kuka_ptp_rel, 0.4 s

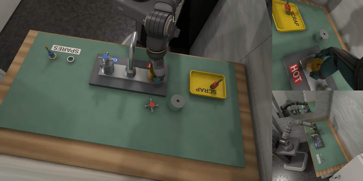R joints 103 -49 120 90 58 56 -45, 437 298 78, -24 -24 -94, 64 68 -34, 39, tips 9 14 104, 21 64 105, 5 67 105. Torso joints 483. Base. Camera 752 372 616, -35 -16 -92, -52 85 5

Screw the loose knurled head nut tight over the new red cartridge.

PTP_REL {A1 -7.56, A2 -11.95, A3 -12.47, A4 -1.85, A5 -2.50, A6 8.53, A7 55.68}
GRIP(21.4)
SET_thumb({thumb_x 2.7, thumb_y 1.0, thumb_z -0.4})
